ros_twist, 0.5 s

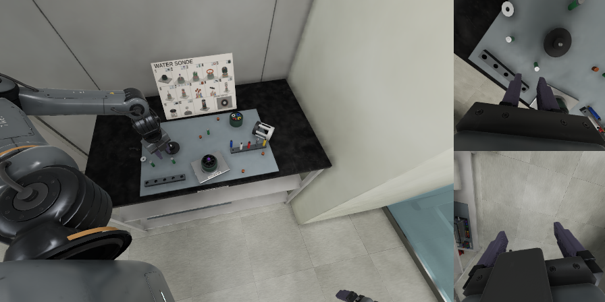R 455 -301 837, 0 0 -100, 0 -100 0, 94. L 207 548 918, 0 0 -100, 98 19 0, 32. Base. Head 55 59. Camera 199 55 1622, 29 42 -86, 82 -58 0

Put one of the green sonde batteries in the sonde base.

right_twist: {linear: {x: 0.000, y: 0.000, z: 0.000}, angular: {x: 0.00, y: 0.00, z: 0.00}}
right_gripper: {position: 0.094}
left_twist: {linear: {x: -0.128, y: 0.095, z: -0.084}, angular: {x: -0.01, y: 0.00, z: 0.06}}
left_gripper: {position: 0.032}
cmd_vel: {linear: {x: 0.000, y: 0.000}, angular: {z: 0.000}}
head: {pan: 0.00, tilt: 0.00}
